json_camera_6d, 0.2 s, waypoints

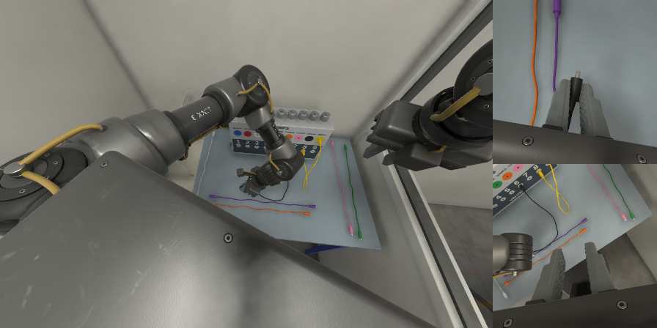R 255 -16 314, 16 23 96, 88 40 -25, 25. L -12 103 723, -48 36 80, 29 -79 53, 13. Base. Head 28 58. Camera 1610, 0 -53 -85
{"right": {"position": [0.255, -0.016, 0.314], "rotation": [0.443, -0.885, 0.142, 0.882, 0.402, -0.246], "gripper": 0.025}, "left": {"position": [-0.012, 0.103, 0.723], "rotation": [-0.828, -0.487, -0.277, 0.289, -0.795, 0.533], "gripper": 0.013}, "base": [0.000, 0.000, 0.000], "head": [0.489, 1.018]}

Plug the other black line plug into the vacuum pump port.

{"right": {"position": [0.255, -0.016, 0.314], "rotation": [0.443, -0.885, 0.142, 0.882, 0.402, -0.246], "gripper": 0.025}, "left": {"position": [0.039, 0.065, 0.730], "rotation": [-0.727, -0.666, -0.166, 0.542, -0.706, 0.456], "gripper": 0.007}, "base": [0.000, 0.000, 0.000], "head": [0.489, 1.015]}
